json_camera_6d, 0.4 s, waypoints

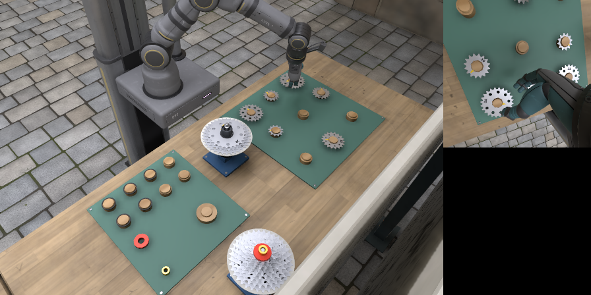R 274 -270 1260, 22 -16 96, -20 96 21, 47, tips 12 9 105, 18 69 106, 3 69 106. Base. Camera 892, 1 -64 -77
{"arm": {"position": [0.274, -0.270, 1.260], "rotation": [0.953, 0.240, -0.183, -0.202, 0.957, 0.206], "gripper": 0.047, "thumb": [0.012, 0.009, 0.105], "index": [0.018, 0.069, 0.106], "middle": [0.003, 0.069, 0.106]}, "base": [0.000, 0.000, 0.000]}

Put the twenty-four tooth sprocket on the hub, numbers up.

{"arm": {"position": [0.289, -0.263, 1.297], "rotation": [0.964, 0.208, -0.164, -0.164, 0.954, 0.250], "gripper": 0.048, "thumb": [0.012, 0.010, 0.105], "index": [0.018, 0.069, 0.106], "middle": [0.003, 0.069, 0.106]}, "base": [0.001, 0.001, 0.000]}
